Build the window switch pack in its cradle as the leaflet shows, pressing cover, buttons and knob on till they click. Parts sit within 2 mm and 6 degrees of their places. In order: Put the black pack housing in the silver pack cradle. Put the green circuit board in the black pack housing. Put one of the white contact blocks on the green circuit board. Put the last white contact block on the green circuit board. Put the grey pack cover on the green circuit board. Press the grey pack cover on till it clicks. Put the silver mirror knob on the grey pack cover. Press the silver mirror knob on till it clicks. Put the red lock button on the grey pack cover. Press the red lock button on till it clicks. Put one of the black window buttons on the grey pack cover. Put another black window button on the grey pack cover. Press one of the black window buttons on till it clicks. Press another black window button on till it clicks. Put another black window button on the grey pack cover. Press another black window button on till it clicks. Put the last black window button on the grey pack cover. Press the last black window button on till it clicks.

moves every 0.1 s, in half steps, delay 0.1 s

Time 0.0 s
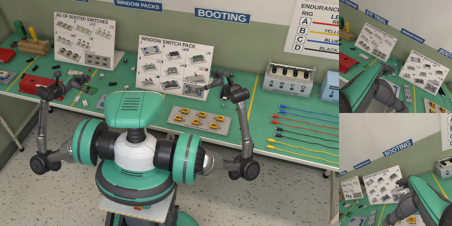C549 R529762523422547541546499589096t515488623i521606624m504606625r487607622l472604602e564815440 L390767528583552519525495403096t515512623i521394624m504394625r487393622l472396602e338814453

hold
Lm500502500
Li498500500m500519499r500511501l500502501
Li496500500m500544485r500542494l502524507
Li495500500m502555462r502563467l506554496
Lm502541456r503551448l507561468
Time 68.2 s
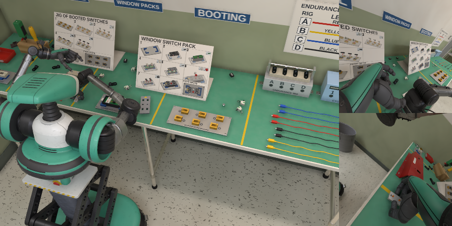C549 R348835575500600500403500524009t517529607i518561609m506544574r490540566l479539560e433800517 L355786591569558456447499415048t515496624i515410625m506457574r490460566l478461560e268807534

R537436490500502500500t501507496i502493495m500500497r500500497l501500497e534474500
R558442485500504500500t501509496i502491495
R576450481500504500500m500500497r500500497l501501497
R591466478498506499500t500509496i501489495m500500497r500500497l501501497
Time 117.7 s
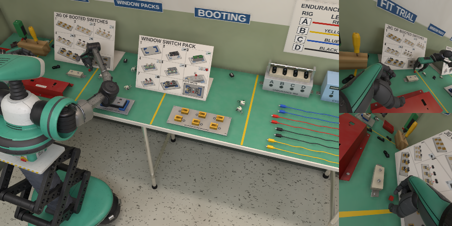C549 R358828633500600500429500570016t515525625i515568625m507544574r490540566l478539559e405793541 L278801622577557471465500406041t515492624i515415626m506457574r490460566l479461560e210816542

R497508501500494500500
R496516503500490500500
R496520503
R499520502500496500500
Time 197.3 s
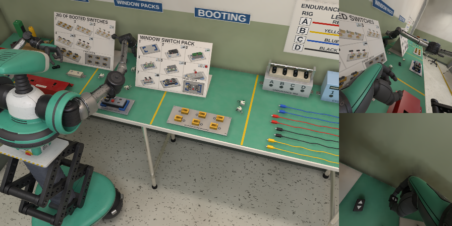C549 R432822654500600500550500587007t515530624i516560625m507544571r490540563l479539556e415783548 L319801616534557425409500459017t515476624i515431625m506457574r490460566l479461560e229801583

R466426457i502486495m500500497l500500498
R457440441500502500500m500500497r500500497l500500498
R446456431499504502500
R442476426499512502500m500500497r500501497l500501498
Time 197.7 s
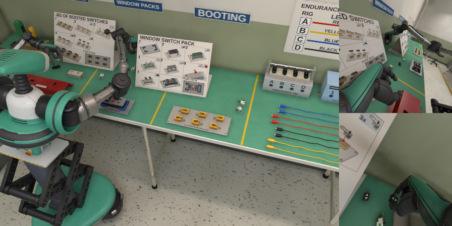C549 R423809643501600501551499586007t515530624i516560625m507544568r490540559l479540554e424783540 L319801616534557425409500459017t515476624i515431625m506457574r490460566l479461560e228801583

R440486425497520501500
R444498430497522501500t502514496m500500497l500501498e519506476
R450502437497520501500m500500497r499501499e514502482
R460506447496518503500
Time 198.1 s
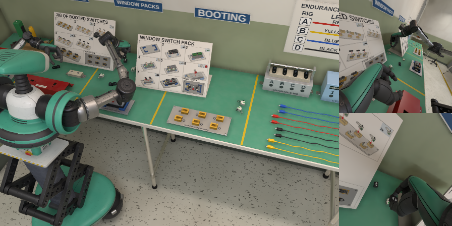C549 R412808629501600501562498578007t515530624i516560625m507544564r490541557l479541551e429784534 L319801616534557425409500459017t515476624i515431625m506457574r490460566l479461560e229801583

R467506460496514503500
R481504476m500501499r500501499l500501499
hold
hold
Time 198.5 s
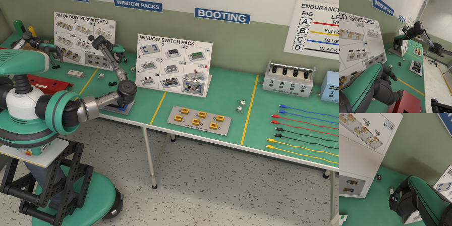C549 R408808623500600500567500574007t516530624i516560625m507545562r490542556l478542551e430785533 L319801616534557425409500459017t515476624i515431625m506457574r490460566l479461560e228801583

hold
R500500500
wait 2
R499500502
hold
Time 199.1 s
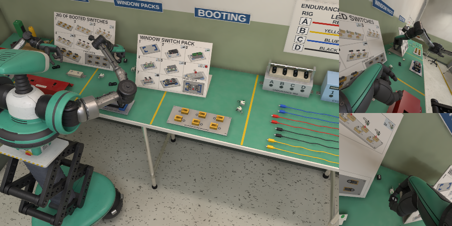C549 R408809623500600500567501574007t516530624i516560625m507545562r490542556l478542550e430785533 L319801616534557425409500459017t515476624i515431625m506457574r490460566l479461560e228801583

hold
hold
B496502501
B485507502
B471512503
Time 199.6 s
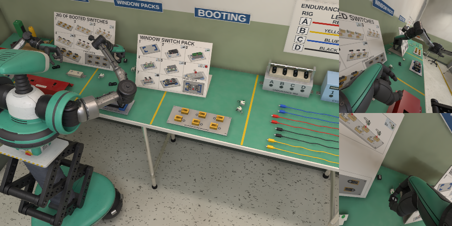C549 R406810623499600499567501574007t516530624i516560625m507545562r490542556l478542550e427785532 L317802615534557425409500459017t515476624i515431625m506457574r490460566l479461560e226801580

B459517505
B453519506
B455519506
B464515504
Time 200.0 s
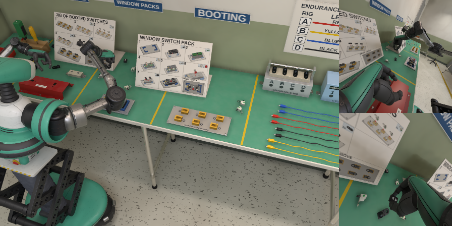C549 R390808608500600500566500575007t516530624i516560625m507545562r490542556l478542550e414785519 L301801600535557426409501457017t515476624i515431625m506457574r490460566l479461560e212801565

R504506505500500500500 B479509503
hold
hold
hold
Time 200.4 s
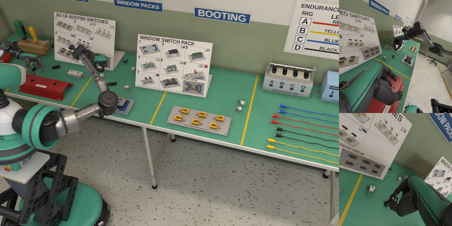C549 R386809605500600500565500576007t516530624i516560625m507545562r490542556l478542550e410785515 L297801596536557426410500457017t515476624i515431625m506457574r490460566l479461560e208801560

hold
hold
hold
R502502501
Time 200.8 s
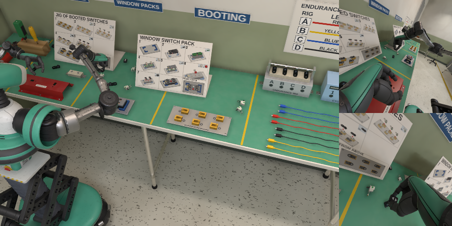C549 R385808605500600500565500576007t516530624i516560625m507545562r490542556l478542550e410785515 L297801596536557426410500457017t515476624i515431625m506457574r490460566l479461560e208801560

hold
hold
hold
R515498472500496500500
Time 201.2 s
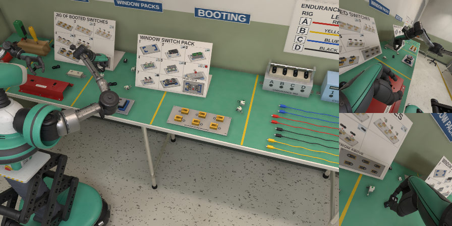C549 R386809605500600500565500576007t516530624i516560625m507545562r490542556l478542550e410785515 L297801596535557426410500457017t515476624i515431625m506457574r490460566l479461560e208801560

R534498444500490500500
R548496421500484500500
R554496411500480500500
R556500407499478502500
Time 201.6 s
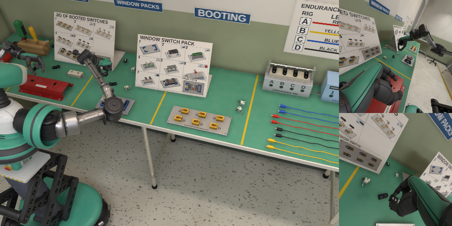C549 R395808591501600501557499582007t516530624i516560625m507545562r490542556l478542550e419786499 L297801596535557426410500457017t515476624i515431625m506457574r490460566l479461560e208801560

R556502407499478502500
R555506409497476501500
R554510411498476499500
R549516420500478500500
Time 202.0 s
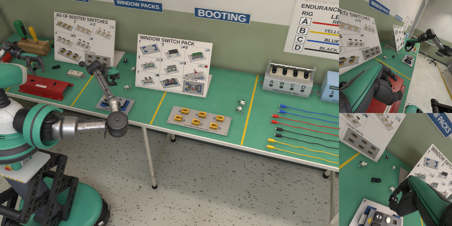C549 R406809572501600500543499590007t516530624i516560625m507545562r490542556l478542550e426781473 L297801596536557426410500457017t515476624i515431625m506457574r490460566l479461560e208801560

R541522431499482502500t502515496i502487496r500501500
R529530450499490502500
R519536469
R509532487
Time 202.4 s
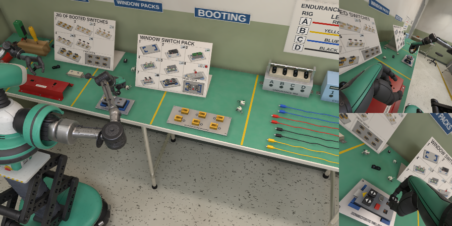C549 R412815561501600501535499594007t516531624i515561626m507545562r490543556l478542550e425774456 L297801596536557426410500457017t515476624i515431625m506457574r490460566l479461560e208801560

R502522496
R500514500
R500510500
hold
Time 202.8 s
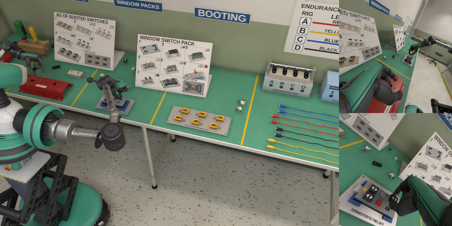C549 R413819561501600500535499594007t516531624i515561626m507545562r490543556l478542550e425774455 L297801596535557426410500457017t515476624i515431625m506457574r490460566l479461560e208801560

R498502499
hold
R500500500
hold
Rt500513496
hold
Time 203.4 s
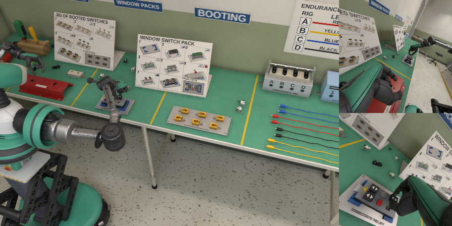C549 R413819561501600500535499594007t516531624i515561626m507545562r490543556l478542550e425774455 L297801596535557426410500457017t515476624i515431625m506457574r490460566l479461560e208801560

hold
hold
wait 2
R501498498
hold
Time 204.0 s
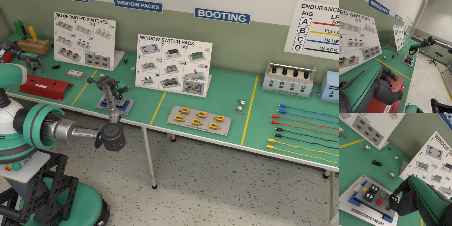C549 R413819561501600500535499594007t515531624i515561626m507545562r490543556l478542550e425774455 L297801596535557426410500457017t515476624i515431625m506457574r490460566l479461560e208801560

hold
hold
R498504499
R500506500
R500508500
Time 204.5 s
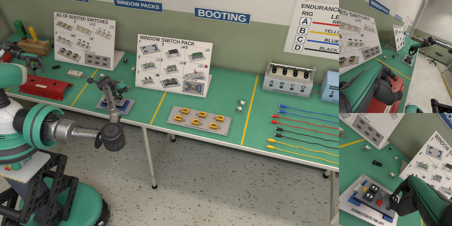C549 R413820561501600500535499594007t515531624i515561626m507545562r490543556l478542550e425774455 L297801596535557426410500457017t515476624i515431625m506457574r490460566l479461560e208801560

R500508500
R500508500
R504506502
R504506502
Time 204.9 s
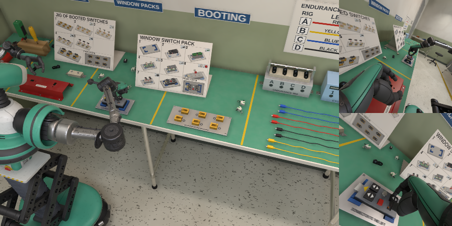C549 R413821561501600500535499594007t515531624i515561626m507545562r490543556l478542550e425774455 L297801596535557426410500457017t515476624i515431625m506457574r490460566l479461560e208801560

R504508502
R503508499
R501506498
hold
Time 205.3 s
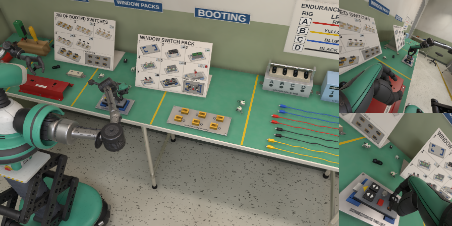C549 R414823561501600501535499594007t515531624i515561626m507545562r490543556l478542550e425774455 L297801596535557426410500457017t515476624i515431625m506457574r490460566l479461560e208801560

R498504499
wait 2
R500502500t501507498i501492498
Rt500499500i500499500
R500498500i500501500
R498496499t500498500i500502500
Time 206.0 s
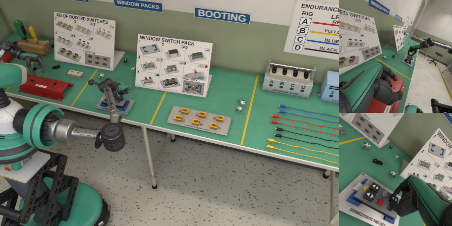C549 R414823561501600500535499594009t515529624i515562626m507545562r490543556l478542550e425774455 L297801596535557426410500457017t515476624i515431625m506457574r490460566l479461560e208801560

R498490499t500498500i500502500
R501484498t500498500i499502500
R501480498496500503500t500495500i499507499m500499504r500498503l500499503
R501478498491500504500t500497500i500506499r500497504
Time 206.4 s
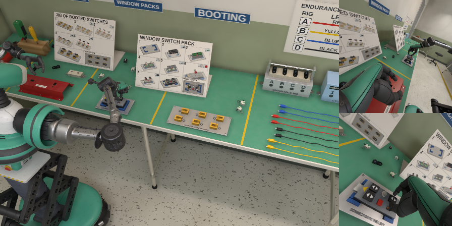C549 R414820561501600500535500594013t515527624i515565626m507545563r490543557l478542551e425774455 L297801596535557426410500457017t515476624i515431625m506457574r490460566l479461560e208801560

R497482489486498506500i500504499m499499508r500498506l501498506
R494488481481498506500m499500505r500500504l500499503
R493496478481500506500r500500503
R495504484486500506500m500500502r500500502l500500502
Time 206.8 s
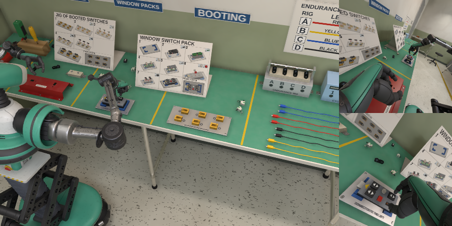C549 R412817557496599488535513593017t515525624i515570625m506544570r490541562l478540556e426775458 L297801596535557426410500457017t515476624i515431625m506457574r490460566l479461560e208801560

R498512492492500502500m500500502r500500502
R499518497i500499500m500500502r500500502
R500518500m500500502r500500502l501500502
R499520497m500500502
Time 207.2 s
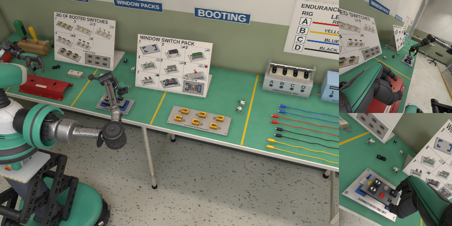C549 R412819557496599485534515593016t515525624i515568625m506543572r490540565l478540558e426776459 L297801596536557426410500457017t515476624i515431625m506457574r490460566l479461560e208801560

Rm500500502
R498516495496500503500i500501501
R498504495l500499501
R500492496i500502502
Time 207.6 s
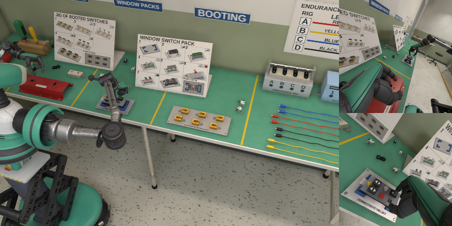C549 R412819557495599486534515593016t515525624i515569625m506543574r490540566l479539559e426775458 L297801596535557426410500457017t515476624i515431625m506457574r490460566l479461560e208801560

R499480497
R499468502
R493458510503502504500i500499499
R484454521504504509500
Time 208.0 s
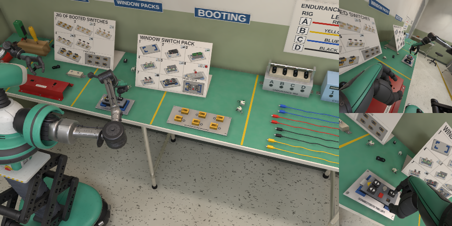C549 R412813557494599485535516592017t515525624i515570626m506543574r490540566l479539560e426776460 L297801596535557426410500457017t515476624i515431625m506457574r490460566l479461560e208801560

R475462534511506517500e503502524
R470474543516510525500
R466484548521512529500
R463490548522512532500
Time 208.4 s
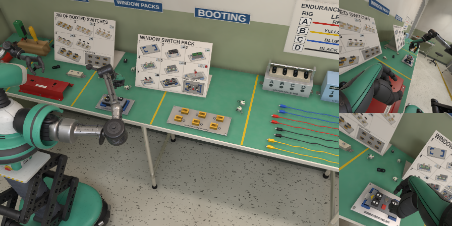C549 R405807566478597496538512592016t515525624i515569625m506543574r490540566l479539560e426777464 L297801596535557426410500457017t515476624i515431625m506457574r490460566l479461560e208801560

R461496552523512530500
R460498554523512530500
R458502554524512531500
R457504556525512529500
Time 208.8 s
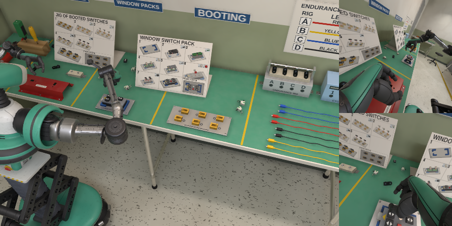C549 R396807578457589514544507590016t515525624i515569625m506543574r490540566l479539560e426780468 L297801596535557426410500457017t515476624i515431625m506457574r490460566l479461560e208801560

R457506556524512527500
R458508554522512523500
R460508549517510518500
R465506540515506515500
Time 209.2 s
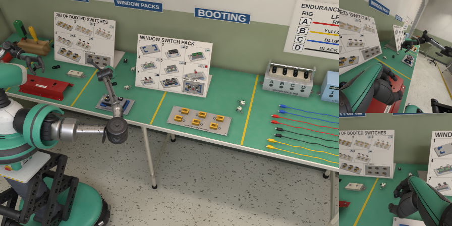C549 R387808590445578530550501587016t515525624i515569625m506543574r490540566l479539560e426785473 L297801596535557426410500457017t515476624i515431625m506457574r490460566l479461560e208801560

R481502524509504509500
R494500508
hold
hold
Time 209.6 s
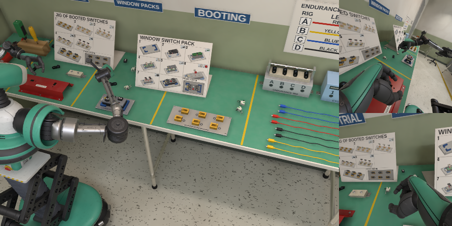C549 R384808593442574534551500586016t515525624i515569625m506543574r490540566l479539560e425787475 L297801596535557426410500457017t515476624i515431625m506457574r490460566l479461560e208801560

R500500500 B502500500
B507500499
B515500498
B523500498
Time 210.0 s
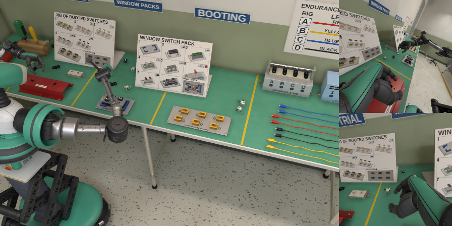C549 R385807595443574535552500586016t515525624i515569625m506543574r490540566l479539560e426787478 L298801598535557426410501457017t515476624i515431625m506457574r490460566l479461560e209801563

B530500498
B533500497
B534499497
B533499497
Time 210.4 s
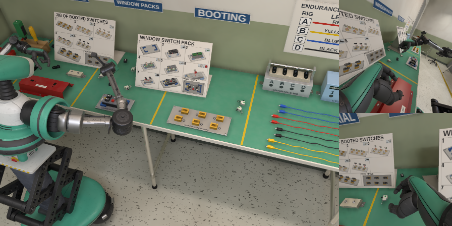C549 R391808607443574535552500585016t515525624i515569625m506543574r490540566l479539560e430787489 L304801611535557426409500458017t515476624i515431625m506457574r490460566l479461560e214801576

B529500497
B524500497
B517500499
hold
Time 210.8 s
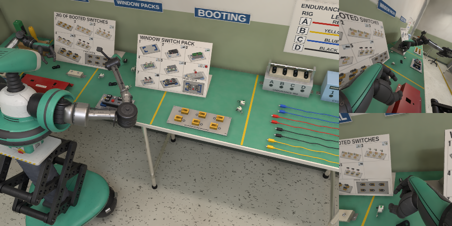C549 R395808616443574535553500585016t515525624i515569625m506543574r490540566l479539560e434787498 L308801621534557425409500459017t515476624i515431625m506457574r490460566l479461560e218801586

hold
hold
hold
hold
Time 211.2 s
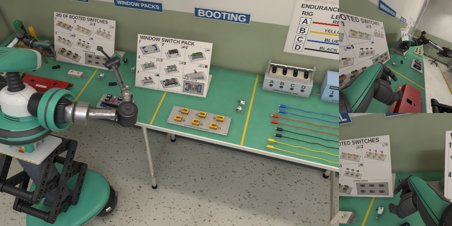C549 R395808616443574535553500585016t515525624i515569625m506543574r490540566l479539560e434787498 L308801621534557426409500458017t515476624i515431625m506457574r490460566l479461560e218801587

hold
hold
hold
R509502521496494491500t500495500i500505500
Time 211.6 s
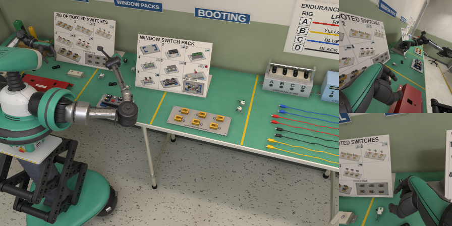C549 R395808616443574535553500585016t515525624i515569625m506543574r490540566l479539560e434787498 L308801621534557425409500458017t515476624i515431625m506457574r490460566l479461560e218801587

R520508544491488484500
R521510559487484477500t500495500
R521512559487484473500
R520510556486482470500
